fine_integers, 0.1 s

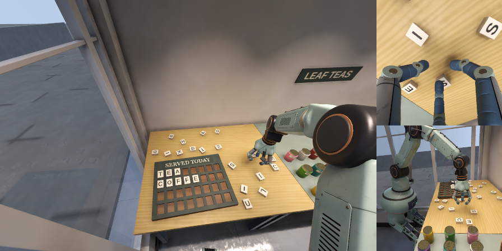R 501 -110 72, 0 1 -100, 81 59 1, 42, tips 0 -29 146, 25 15 146, -25 14 146. Base. Camera 62 220 671, 74 9 -66, 12 -99 0
50081,-11007,7154,14249,27980,115,4241,0,-2931,14601,2544,1478,14632,-2501,1443,14608,0,0,0

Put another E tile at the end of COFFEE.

52328,-16391,6954,13491,28302,1,4276,0,-2941,14599,2571,1421,14625,-2526,1469,14617,-18,0,0
